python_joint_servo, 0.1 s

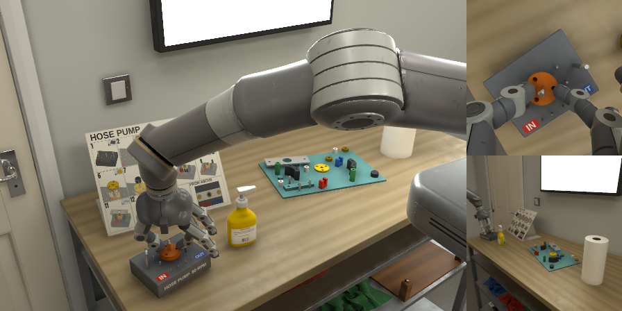R joints -91 70 -53 84 32 55 127, 463 506 913, 26 -10 -96, -34 -94 1, 22, tips 0 -24 176, 30 95 176, 0 22 179, -30 95 176. Torso joints 876. Base. Camera -308 716 1535, 80 -38 -46, -44 -90 -1
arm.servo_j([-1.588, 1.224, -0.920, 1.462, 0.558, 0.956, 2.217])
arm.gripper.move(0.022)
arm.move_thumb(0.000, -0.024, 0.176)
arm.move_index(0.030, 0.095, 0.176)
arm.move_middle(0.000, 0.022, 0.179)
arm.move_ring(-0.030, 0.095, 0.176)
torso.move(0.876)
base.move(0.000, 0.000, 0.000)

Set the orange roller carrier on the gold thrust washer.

arm.servo_j([-1.588, 1.227, -0.917, 1.463, 0.564, 0.949, 2.218])
arm.gripper.move(0.007)
arm.move_thumb(0.000, -0.008, 0.169)
arm.move_middle(0.000, -0.003, 0.168)
